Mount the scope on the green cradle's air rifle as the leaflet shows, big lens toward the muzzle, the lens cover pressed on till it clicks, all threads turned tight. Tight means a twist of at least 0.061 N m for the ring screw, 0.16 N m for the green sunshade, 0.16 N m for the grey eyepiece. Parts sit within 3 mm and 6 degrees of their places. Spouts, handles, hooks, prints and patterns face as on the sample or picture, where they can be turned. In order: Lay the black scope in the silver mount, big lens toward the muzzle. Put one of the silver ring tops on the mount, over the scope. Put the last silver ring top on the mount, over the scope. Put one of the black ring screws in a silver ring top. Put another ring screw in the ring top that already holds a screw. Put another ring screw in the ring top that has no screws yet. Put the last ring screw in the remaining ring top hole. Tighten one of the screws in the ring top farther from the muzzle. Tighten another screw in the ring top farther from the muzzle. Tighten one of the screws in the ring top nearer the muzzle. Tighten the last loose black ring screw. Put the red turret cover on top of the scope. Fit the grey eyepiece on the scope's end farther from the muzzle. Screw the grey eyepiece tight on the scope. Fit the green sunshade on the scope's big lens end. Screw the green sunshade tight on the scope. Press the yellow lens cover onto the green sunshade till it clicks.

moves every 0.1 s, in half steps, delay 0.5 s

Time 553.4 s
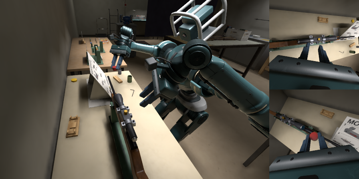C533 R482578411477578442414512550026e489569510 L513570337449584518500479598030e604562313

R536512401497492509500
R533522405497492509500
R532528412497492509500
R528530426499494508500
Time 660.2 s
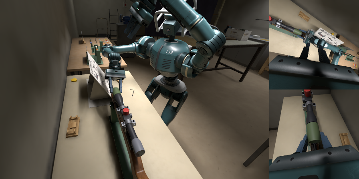C533 R484606396518565426407486466042e453583507 L495533411450586509455465582030e581529385

R494500513498500498500
R496498511
hold
hold
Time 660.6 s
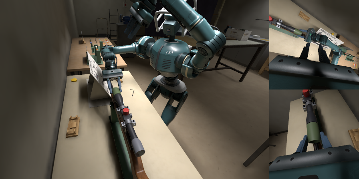C533 R485605397528566430406504465042e453584507 L496533410450586509454465582030e581529385

hold
R497500507500500500510
R497500507500500500507
R497498507
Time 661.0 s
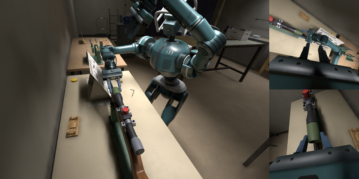C533 R484605398529565430406504465042e453584509 L496533410449586509455465582030e581529385

hold
R502500498501500504500
R500500498500500510500
R500502498498500523500
R502502498498500539500
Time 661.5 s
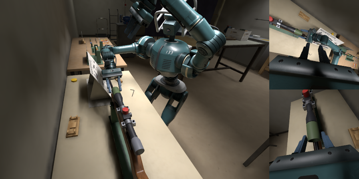C533 R483605399529565429406504466049e452584510 L495533411450586509455465582030e581529385

R501500496498502551500
R499502494498506561500
R499502492497508565500
R499500492497510565500
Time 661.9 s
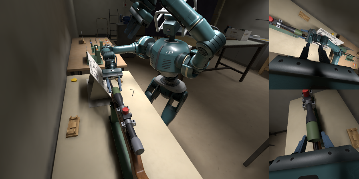C533 R483606399523567429406495466049e452583509 L495533411450586509455465582030e581529385

R497498494496512561500
R497496494495512556500
R499496496495510543500
R500500498495506529500
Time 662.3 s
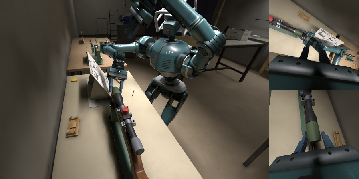C533 R484606397490568427417454469049e454576503 L495533411450586509455465582030e581529385

R500500498498504511460
R500500500505502491460
R500502500512500472460
R500502500517500453490
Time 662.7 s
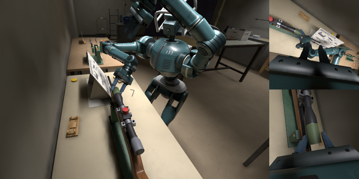C533 R483605396458554427440423478049e458572494 L495533411450586509455465582030e581529385

R502502502522500436490
R504502501528500422490
R504502501532500412500
R504500501533500405500
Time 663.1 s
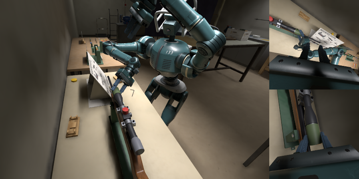C533 R483606396459558429436427476042e458572493 L495533411450586509455465582030e581529385

R507500503533502405500
R504498501532502410500
R504498501527502419500
R504498501523502429500
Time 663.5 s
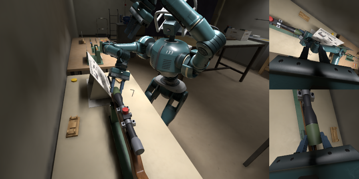C533 R484606396501584445408479466042e457575495 L495533411449586509455465582030e581529385

R502496502519502446500
R500496500513500465500
R500498500504500487510
R498500500497502507507
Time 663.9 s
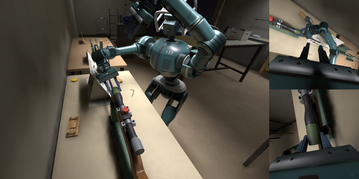C533 R485606397558574466419550470042e461583489 L495533410450586509454465582030e581529385

R498502500490502528500
R498502498483500547500
R498502498478500564500
R496502499475500579500
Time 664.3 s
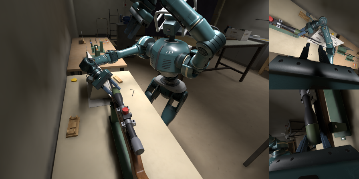C533 R486605397577558472436573477047e465586483 L495533411450586509455465582030e581529385

R494502499470500588500
R496502499467500593500
R496500499467500595500
R496498499469500592500
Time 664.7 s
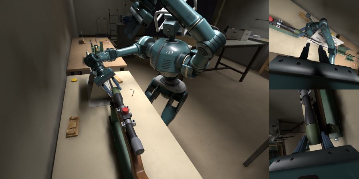C533 R485606397554576464416545470049e460582489 L495533411450586509455465582030e581529385

R495496497471500584500
R495496497475500571500
R498496498481500554500
R500496498486500537500
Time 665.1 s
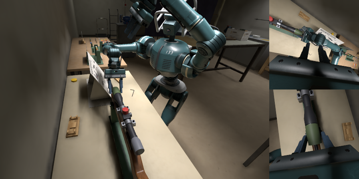C533 R484606396496582443409473467049e457572496 L495533411450586509455465582030e581529385

R500496498494500515460
R500500500503500493460
R498502500510500474460
R498502502517500453490
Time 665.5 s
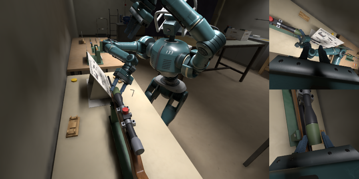C533 R483606396458557429438425477049e458569493 L495533411450586509455465582030e581529385

R500504502522500436490
R502504502528500422490
R503504504532500412500
R505502503533502405500
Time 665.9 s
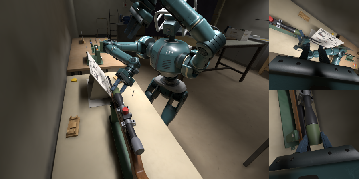C533 R484606396459558429436427476042e458569493 L496533411450586509455465582030e581529385

R505502503535502405500
R505500503533502407500
R505500503529502416500
R502498502525500429500
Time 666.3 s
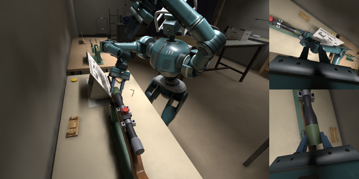C533 R484606396501583445409479466042e457572496 L495533411449586509455465582030e581529385

R502498502519500446500
R502498502513500465500
R500500502507500481500
R500500502
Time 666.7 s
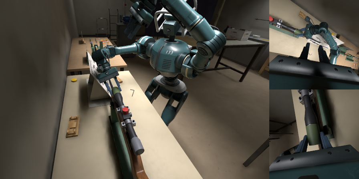C533 R485606397558574465419550470042e460582489 L495533410450586509454465582030e581529385

hold
hold
R498500502498500511510
R498500502493500521507
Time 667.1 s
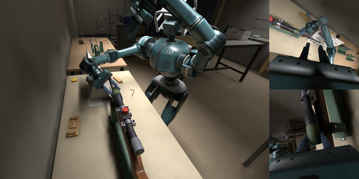C533 R485606397578556472438575477042e464585483 L495533410450586509455465582030e581529385

R498502500486500539500
R498502498481500558500
R498502498476500573500
R496502499471500584500
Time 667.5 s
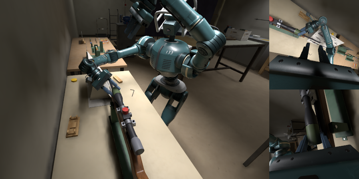C533 R485606397577558472436573477047e464585484 L495533410450586509455465582030e581529385

R493500497469500592500
R493498497467500595500e490456524
R496498499467500593500
R496498499468500588500
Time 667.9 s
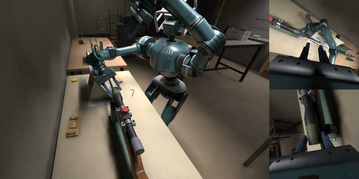C533 R485606397548579462413538468049e459580491 L495533411450586509455465582030e581529385

R496498499472500578500
R497496496478500564500
R497496496483500545500
R500496498490500526460
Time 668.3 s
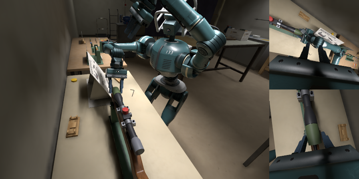C533 R484606396489580441412464468049e457570496 L495533411450586509455465582030e581529385

R500498500499500504460
R500500500506500485460
R498502500514500463490
R500504502521500444490
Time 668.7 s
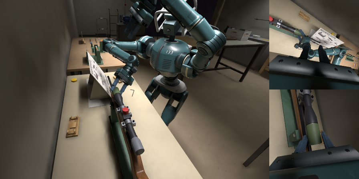C533 R483606396456554428440423478049e458568493 L495533410450586509455465582030e581529385

R500504502524500427490
R502504502529502416500
R504502501533502407500
R505502503533502403500
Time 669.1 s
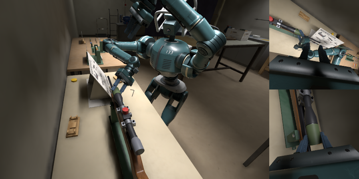C533 R484606396462561430433430475042e458568494 L495533411450586509455465582030e581529385

R505500503531502408500
R504498501530502414500
R504498501528500424500
R502498502522500438500
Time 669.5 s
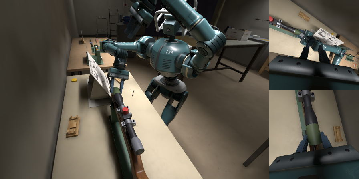C533 R484606396509585448407489465042e457572496 L495533411449586509455465582030e581529385

R502498502515500455500
R500498502510500474510
R500500502502500498507
R500502500495502517500
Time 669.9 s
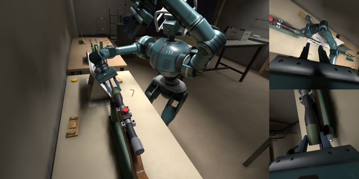C533 R485606397563571467422556471042e461582488 L495533411450586509455465582030e581529385

R498502498486502539500
R498502498481500556500
R496502499476500573500
R496502499471500584500
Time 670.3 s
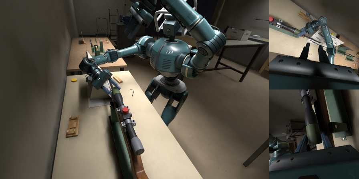C533 R485606397576558472436573476049e464584484 L495533411450586509455465582030e581529385

R496500499469500592500
R496498499467500595500
R494498499467500593500
R494498499470500588500
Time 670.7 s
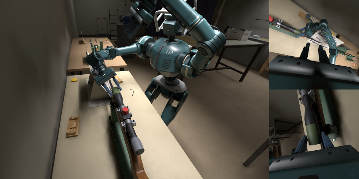C533 R485606397548579462413538469049e459579491 L495533411450586509455465582030e581529385

R495496497474500577500
R497496496476500565500
R500496498483500545500
R500496498490500526460
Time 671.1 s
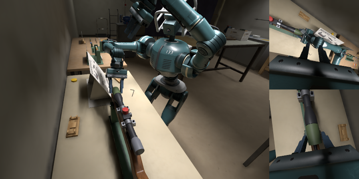C533 R484606396489580440412464468049e457568497 L495533411450586509455465582030e581529385

R500498498499500504460
R500502500506500485460
R498502500514500463490
R500504502521500444490
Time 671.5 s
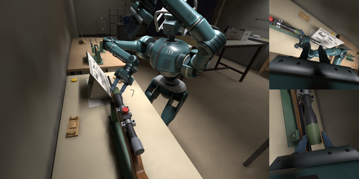C533 R483606396456554428440423478049e459565492 L495533411450586509455465582030e581529385

R500504502524500427490
R502504502529500416500
R503502504532502410500
R505502503535502405500
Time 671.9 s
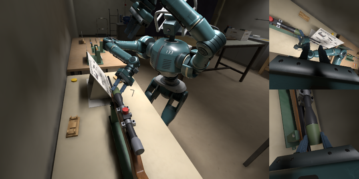C533 R484606396462561430433430475042e458565494 L495533411450586509455465582030e581529385

R505500503533500405500
R505500503530500410500
R505498503526500423500
R503498504522500438500
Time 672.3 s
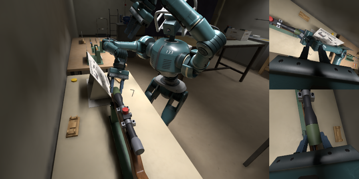C533 R484606396508585447407488466042e457570496 L495533411449586509455465582030e581529385

R502498502517500457500
R500498502510500474500
R500500502506500487500
hold
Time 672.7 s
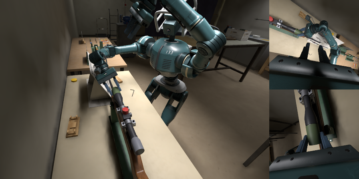C533 R485606397563570467422556471042e461580488 L495533410450586509454465582030e581529385

hold
R500500502498500511510
R498502502494500523507
R498502500486500541500
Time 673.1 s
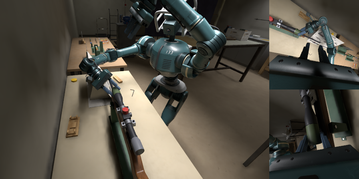C533 R485605397578556472438575478042e464584484 L495533410450586509455465582030e581529385

R498502498481500556500
R498502498475500571500
R496502499471500584500
R494500499469500592500
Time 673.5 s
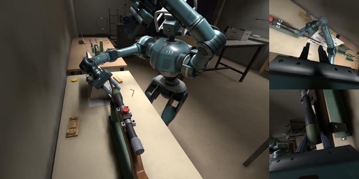C533 R485606397573561471432569476049e463583485 L495533411450586509455465582030e581529385

R494498499467500595500e493450521
R496498499467500593500
R495498497470500588500
R497496496474500577500
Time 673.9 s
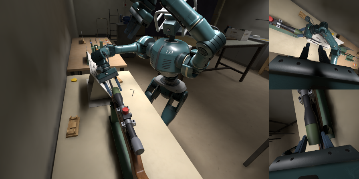C533 R485606397534583457408520467049e457574494 L495533411450586509455465582030e581529385

R498496498476500565500
R498496498483500545500
R498496498490500526460
R500498498499500504460
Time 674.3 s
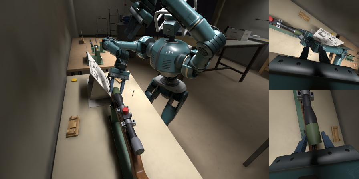C533 R484606396477573436419449470049e457565496 L495533411450586509455465582030e581529385

R500502500506500485460
R498502500514500463490
R500504502521500444490
R500504502526500427490
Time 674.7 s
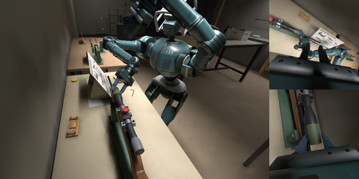C533 R483605396455551427443420479045e459564492 L495533411450586509455465582030e581529385

R502504502529500416500
R504502501532502410500
R504502501533502405500
R504500501533502405500
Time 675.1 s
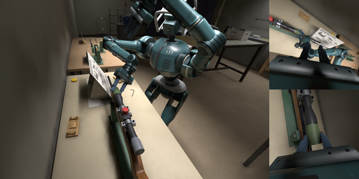C533 R484606396470568433425440472042e458564495 L496533411449586509455465582030e581529385

R504498501530502412500
R504498501526502425500
R502498502522500438500
R502498502515500455500
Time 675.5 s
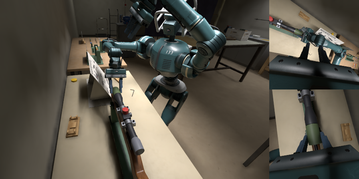C533 R484606396525585453407508465042e457572495 L495533411449586509455465582030e581529385

R502498502510500474510
R500500502502500498507
R500502500493500517500
R498502498486500539500
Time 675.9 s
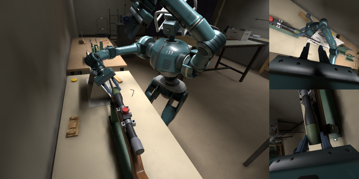C533 R485606397570564470429565474042e462581486 L495533410450586509454465582030e581529385

R498502498481502556500
R496502499476502573500
R494502499471500584500
R494500499469500592500
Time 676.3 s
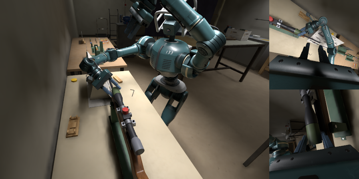C533 R486606397574561471433570475049e463582485 L495533411450586509455465582030e581529385

R496498499467500597500
R496498499467500595500
R496498499470500588500
R497496496474498575500
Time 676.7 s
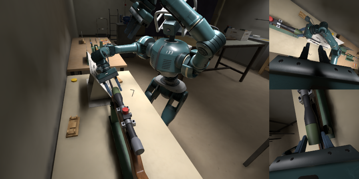C533 R484606397534583457408521467049e457573494 L495533411450586509455465582030e581529385

R497496496476500563500
R498496498483500545500
R498496498490500528460
R498498498499500504460
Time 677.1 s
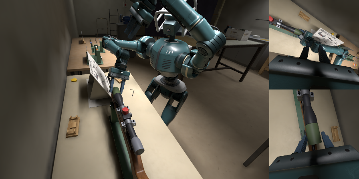C533 R484606397476573436420448470049e458562496 L495533411450586509455465582030e581529385

R500502500505500483460
R500502500514500463490
R500502500519500444490
R502504502524502427490
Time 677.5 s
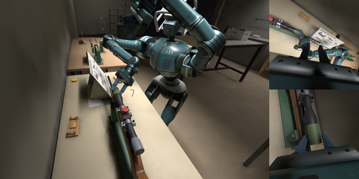C533 R483605396454551427444420479048e460561492 L495533411450586509455465582030e581529385

R502502502529502416500
R504502501532502410500
R504500501533502405500
R504500501531502408500
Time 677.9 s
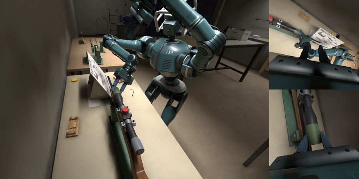C533 R484606396470568433425440472042e458562495 L496533411449586509455465582030e581529385

R504498501530502412500
R504498501526502425500
R502498502522500438500
R502498502517500455500
